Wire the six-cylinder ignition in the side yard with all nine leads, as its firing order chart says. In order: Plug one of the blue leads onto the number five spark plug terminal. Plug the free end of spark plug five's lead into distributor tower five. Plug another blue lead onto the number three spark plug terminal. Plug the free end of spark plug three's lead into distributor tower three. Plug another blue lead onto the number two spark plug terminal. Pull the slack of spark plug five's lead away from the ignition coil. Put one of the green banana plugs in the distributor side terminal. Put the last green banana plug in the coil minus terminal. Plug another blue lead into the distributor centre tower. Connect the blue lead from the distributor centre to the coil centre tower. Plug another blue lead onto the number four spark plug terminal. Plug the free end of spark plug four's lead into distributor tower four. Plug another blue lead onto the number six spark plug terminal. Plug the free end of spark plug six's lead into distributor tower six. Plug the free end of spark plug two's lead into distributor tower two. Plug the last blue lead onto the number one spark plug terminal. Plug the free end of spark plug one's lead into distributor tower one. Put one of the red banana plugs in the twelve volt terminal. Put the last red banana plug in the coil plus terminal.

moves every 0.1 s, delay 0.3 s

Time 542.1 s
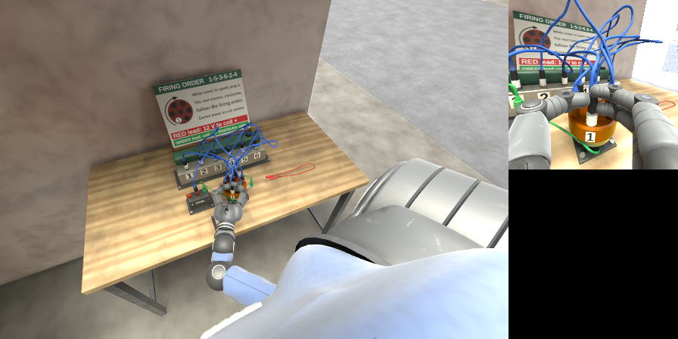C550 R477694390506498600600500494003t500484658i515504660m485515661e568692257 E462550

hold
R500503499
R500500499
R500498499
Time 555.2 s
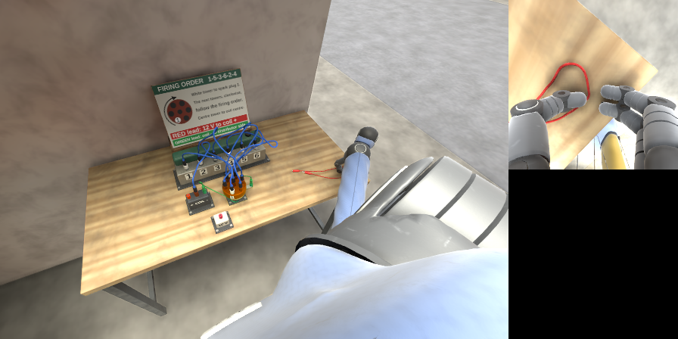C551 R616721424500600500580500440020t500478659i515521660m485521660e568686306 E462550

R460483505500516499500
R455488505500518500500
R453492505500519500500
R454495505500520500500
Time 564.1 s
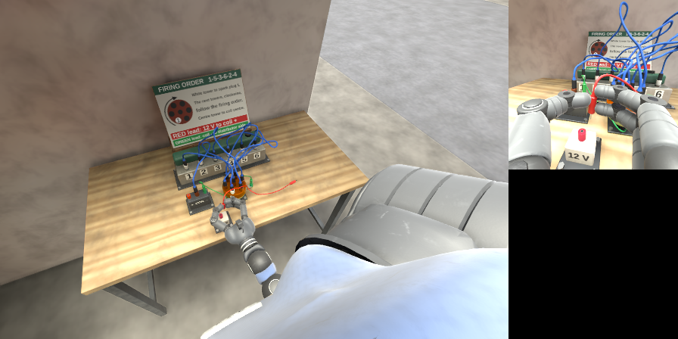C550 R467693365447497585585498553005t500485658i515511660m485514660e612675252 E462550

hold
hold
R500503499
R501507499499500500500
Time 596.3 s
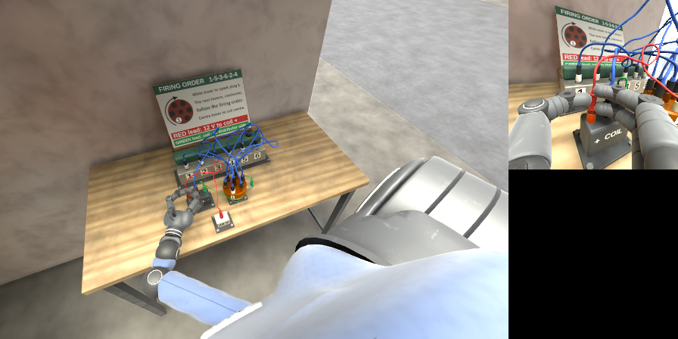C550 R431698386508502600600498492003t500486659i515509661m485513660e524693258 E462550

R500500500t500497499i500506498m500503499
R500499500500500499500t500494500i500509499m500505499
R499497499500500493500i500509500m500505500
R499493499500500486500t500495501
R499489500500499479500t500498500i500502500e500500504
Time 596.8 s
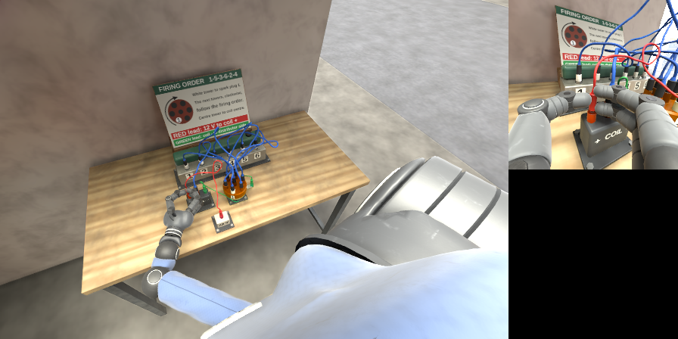C550 R431698386508502600600497492008t500484658i515513659m485515660e524693258 E462550

R498487501500499475500e500500504
R498489500500500478500e497500500
R499491500500500483500t500501500e497500499
R499494499500500491500
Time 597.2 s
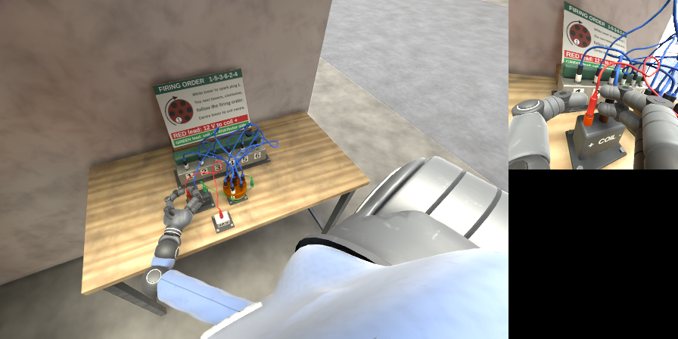C550 R431695386508501600596473493017t500479658i515519660m485519660e524693259 E462550

hold
hold
R500499499
Rt500504500i500496500m500496500
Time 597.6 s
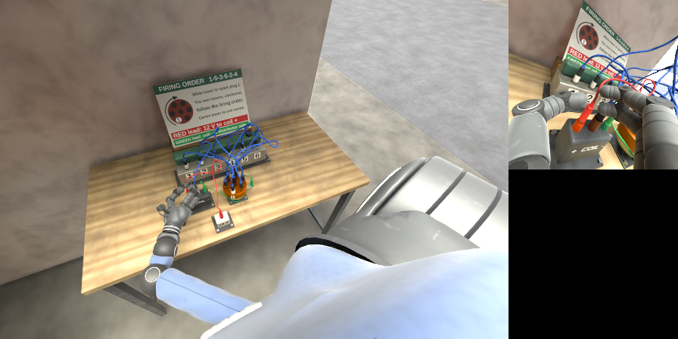C550 R430692386508500600588453493016t500480658i515519660m485519660e523693259 E462550

Ri500495500m500495500
Rt500504500
Rt500503500i500495500m500495500
Rt500503500i500495500m500495500
Rt500503500i500495499m500495500
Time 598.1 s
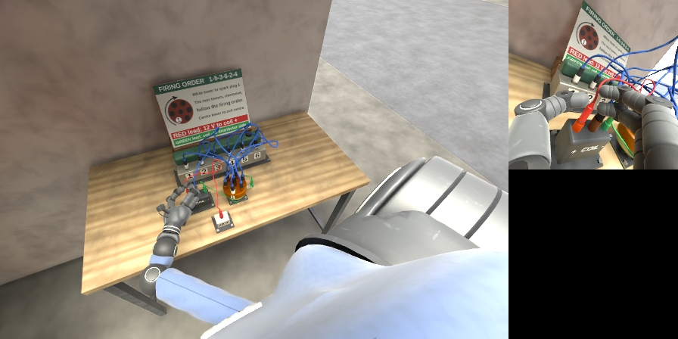C550 R430692386508500600588454493009t500484658i515516660m485515660e523693259 E462550

Rt500503500i500494499m500495500
Rt500504500i500494499m500495500
Rt500504500m500501500
Rt500504500i500494500
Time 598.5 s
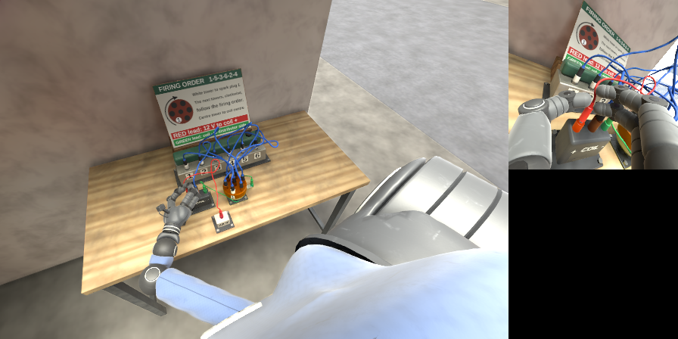C550 R430692386508500600588454493001t500487658i515512660m485510660e523693259 E462550

Rt500505499i500494499
Rt500505499i500494499
Rt500503497i500496497m500496498
R500499499t500509494i500492495m500491496
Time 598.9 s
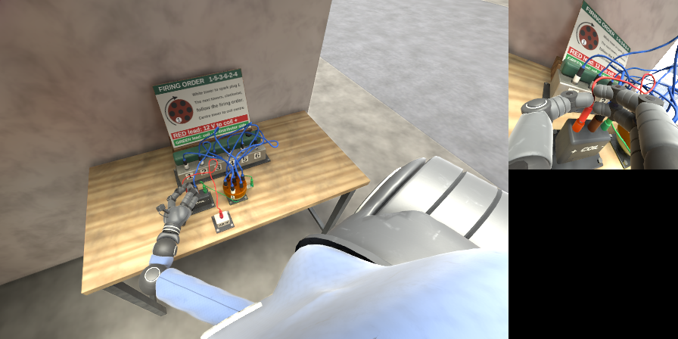C550 R430692386508500600588454493000t500490659i515508662m485511660e523693259 E462550

R500501499t500510493i500490494m500490495
R500503499
R500506498t500512492i500489493m500490495
R500508499t500513491i500487492m500488494
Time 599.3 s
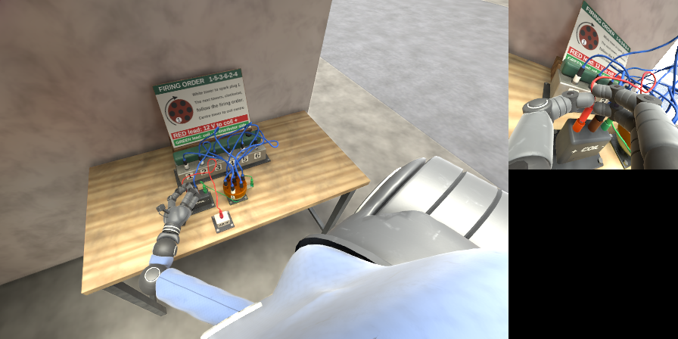C550 R430692387508500600588454493000t500491659i515507661m485509660e523693259 E462550

R500509500t500515489i500486491m500486492
R499509500t500516488i500484490m500485491
R500511500t500518486i500482489m500483490
Rt500518485i500481488m500482489
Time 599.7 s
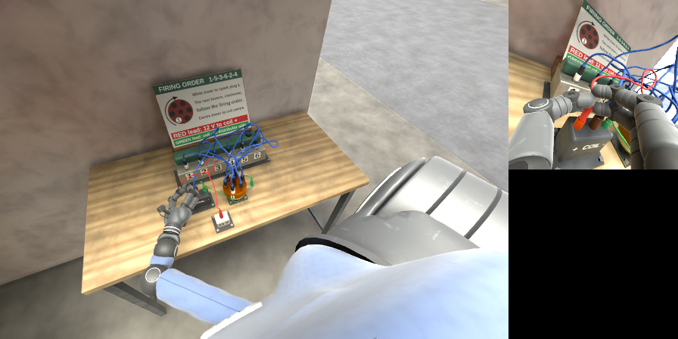C550 R430694387508500600588454493000t500492658i515507661m485510660e522693259 E462550

Rt500518486
hold
hold
R500505500t500515488i500484490m500484491
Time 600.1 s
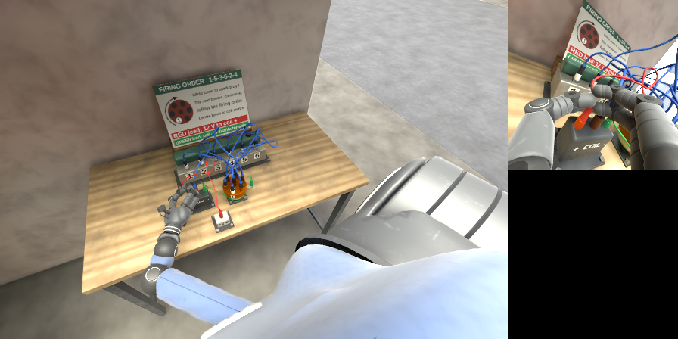C550 R430694388508500600588454493000t500493658i515507660m485510660e522693260 E462550

R500500499t500504494i500494495m500493496
R500499499t500492500i500507499m500504500
R499499499t500487501i500511500m500509501
Rt500486502i500513501m500510501
R500499498501500501500t500488502i500511501m500508501
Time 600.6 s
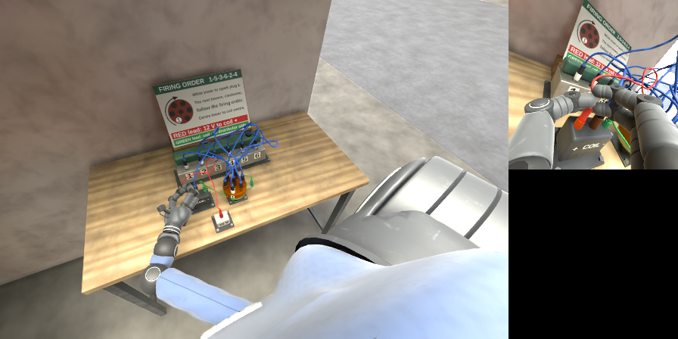C550 R430693387508501600588453493000t500492657i515507660m485510659e523693259 E462550

R501501498501500507500t500496501i500506501m500503501e502500502
R501503498501500514500t500501500i500501500e504500506
R501506498502500522500i500498500m500499500
R501508498502500526500e502500502
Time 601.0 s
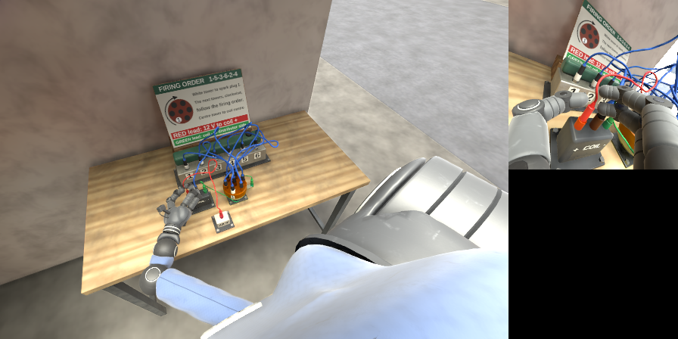C550 R430694387508500600590458493020t500477659i515521660m485520660e523693259 E462550

R501507498502500524500i500498500e502501504
R501504499502500518500
R501502498501500510500
hold
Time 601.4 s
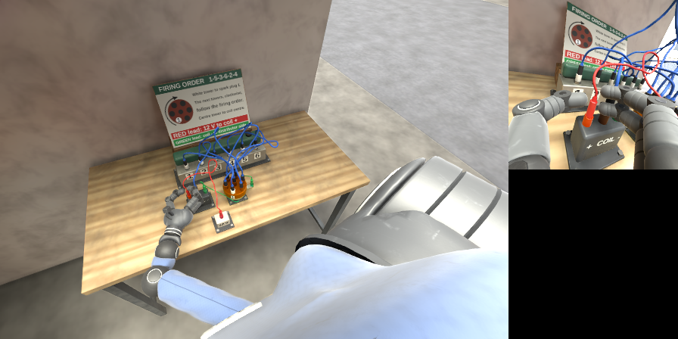C550 R431697386508500600599492492016t500480658i515519660m485519660e524693260 E462550

R500499499
hold
Rt500504500i500496500m500496500
Ri500495500m500495500
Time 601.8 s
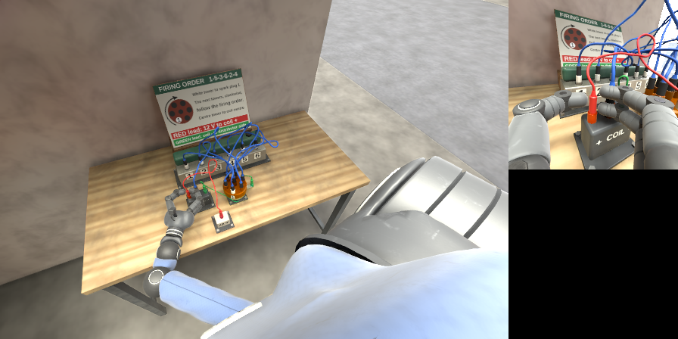C550 R431698386508500600600500492016t500480659i515519660m485518660e524693259 E462550

Rt500504500i500495500
Rt500504500i500495500m500500501
Rt500499500i500495500m500501500
Ri500495500
Ri500495500
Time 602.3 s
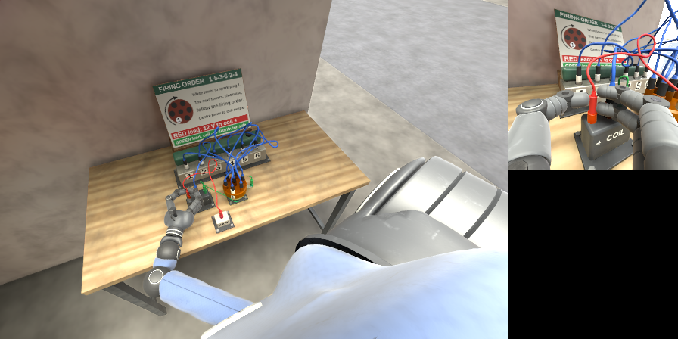C550 R431698386508500600600500492008t500484659i515514660m485515660e524693259 E462550

Ri500495500
Ri500494500
Ri500494499
Rt500502500i500499499m500499500
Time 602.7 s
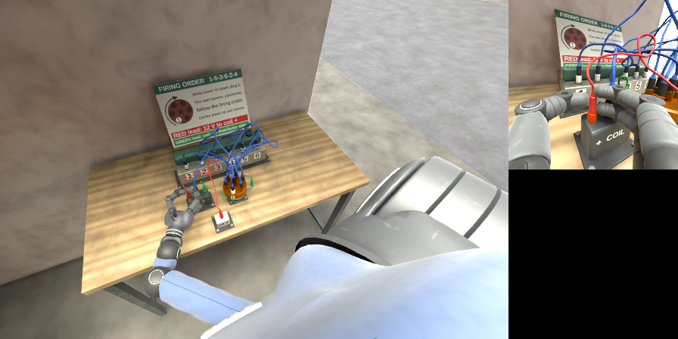C550 R431698386508500600600500492008t500482659i515509661m485516660e524693259 E462550

Rt500510495i500493495m500493497
Rt500517490i500487491m500487493
Rt500519488i500484490m500485492
Rt500515491i500487493m500488494
hold
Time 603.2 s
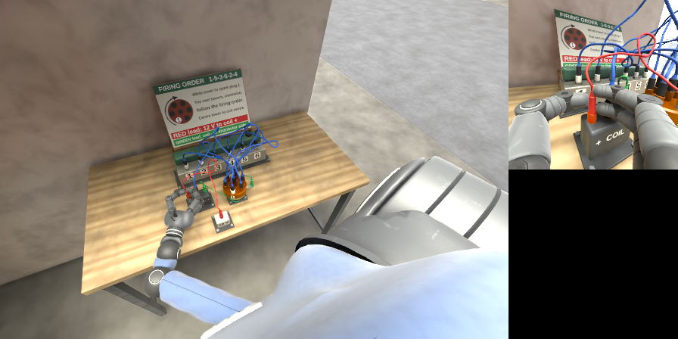C550 R431698386507500600600500493005t500484658i515508660m485514660e524693259 E462550

hold
R500501498t500514492
R500502498
Rt500516490i500487492m500486493
Rt500518489i500485491m500484492
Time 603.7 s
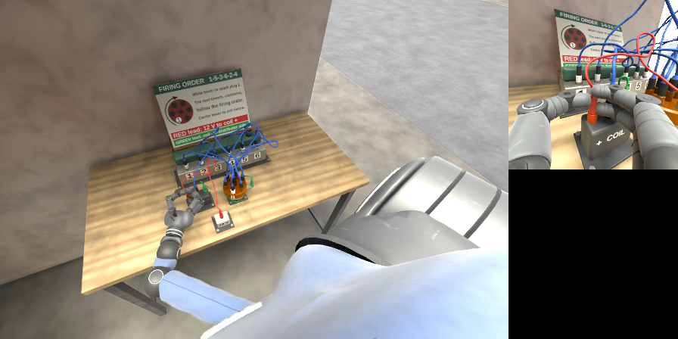C550 R431698386508500600600500492001t500486658i515505659m485514659e524693259 E462550

Rt500520487i500484490m500482491
Ri500484490
hold
Ri500484490
R500501499m500482490
R499499500
R499498500
R500497499500500500500
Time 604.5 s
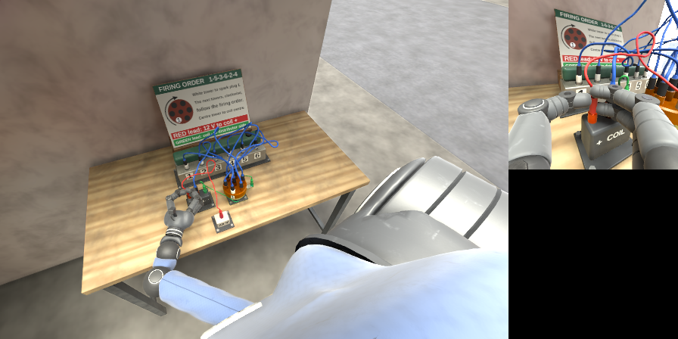C550 R431698386508500600600500492000t500487658i515504659m485514660e524693259 E462550

hold
hold
R499498499m500482491
R499499499t500510495i500496498m500491497
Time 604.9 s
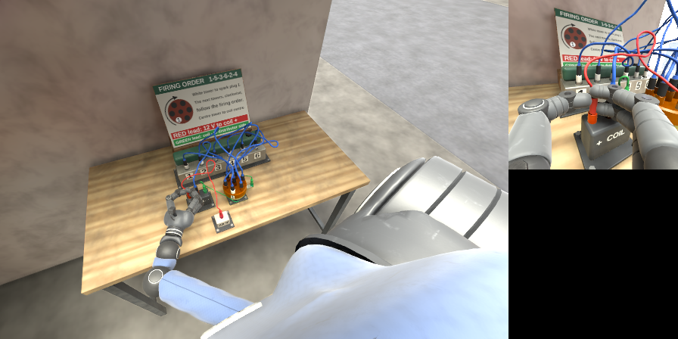C550 R431698386508500600600500492000t500487658i515503659m485514659e524693258 E462550

Rt500490506i500519507m500510506
Rt500475509i500530510m500524509
R500498498t500473508i500529508m500526508
R501496497t500478504i500527504m500529507
R503493494t500491501i500523503m500528506
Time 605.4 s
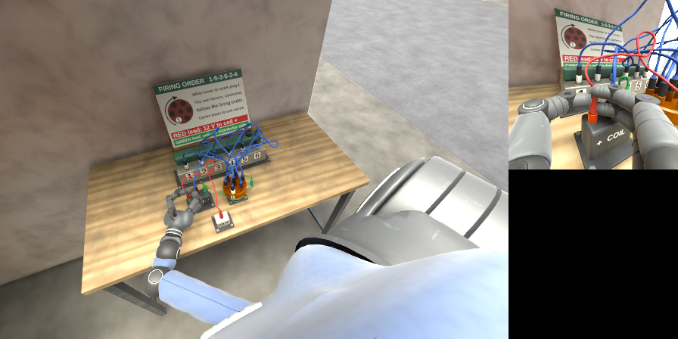C550 R431698386508500600600500492008t500484660i515511663m485517662e524693259 E462550

R503490490500499500500t500498500i500521502m500526505
R502485483499497500500i500514501m500521504
R501480476497496500500i500500499m500502501e515501490
R500476471496494500500i500493500m500490499
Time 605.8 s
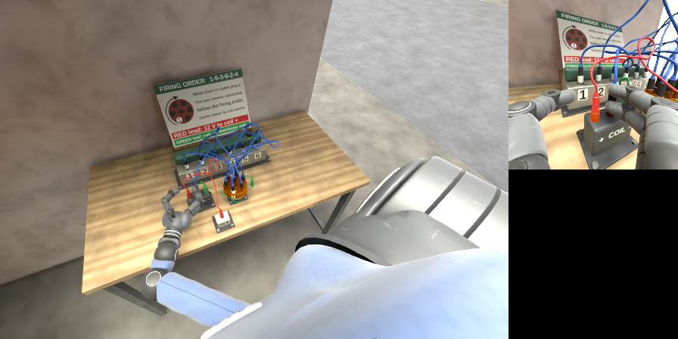C550 R431696383508500600600500492060t500459666i515541669m485540668e525693256 E462550

R499474469496492499500i500492500m500487499e519499477
R500473470495491499500t500499501m500491499e523499482
R502472470494490499500m500496499e530502504
R503473471494488499500i500499500e534502509
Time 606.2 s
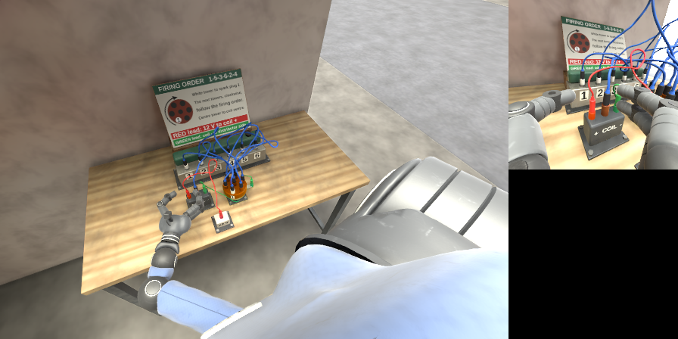C550 R430686371498507600600500502062t500459667i515543669m485545670e532693248 E462550

R504475473494487499500e532500501
R504475472494486499500e532498497
R503475472495486499500e532498499
R503480477497488500500
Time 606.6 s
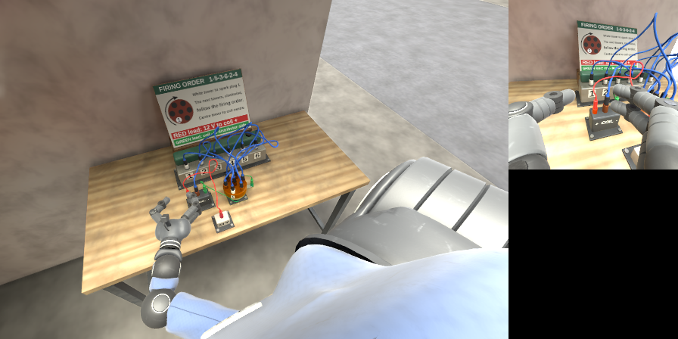C550 R431675359481518597598499519060t500458668i515541669m485541669e545693248 E462550

R502485484498491500500
R501492491499495500500
R500497496500498500500
hold
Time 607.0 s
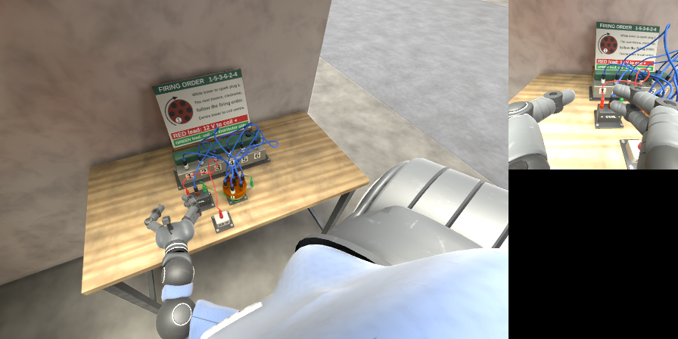C550 R432667350466524591594500535060t500458668i515541669m485541669e556692248 E462550

hold
R500499499
hold
hold
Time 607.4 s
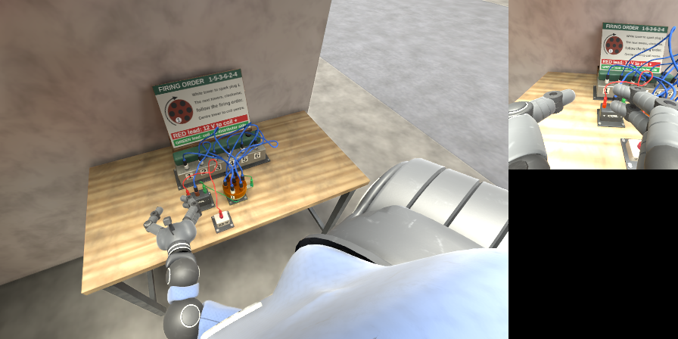C550 R432666348463524590592500538060t500458668i515541669m485541669e558692248 E462550

hold
hold
hold
hold
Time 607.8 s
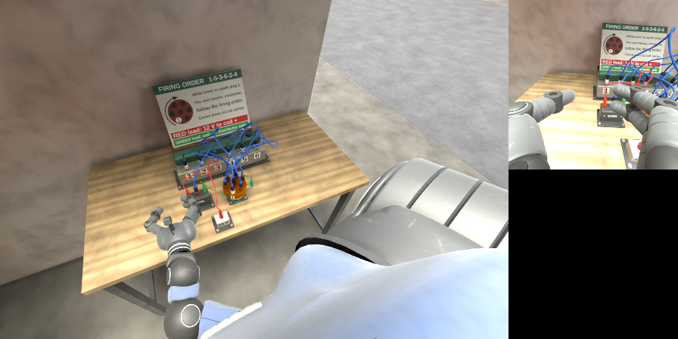C550 R432666348463524590592500538060t500458668i515541669m485541669e558692248 E462550

hold
hold
hold
hold
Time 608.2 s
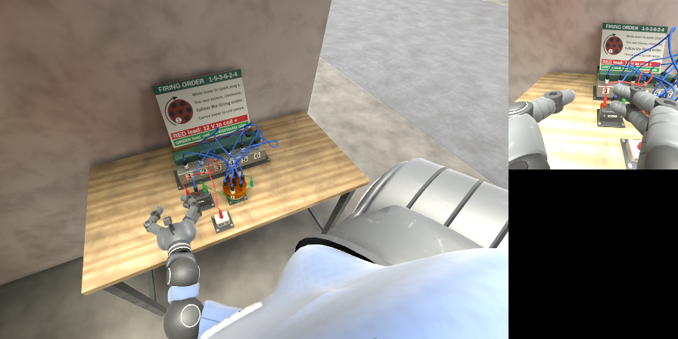C550 R432666348463524590592500538060t500458668i515541669m485541669e558692248 E462550

done
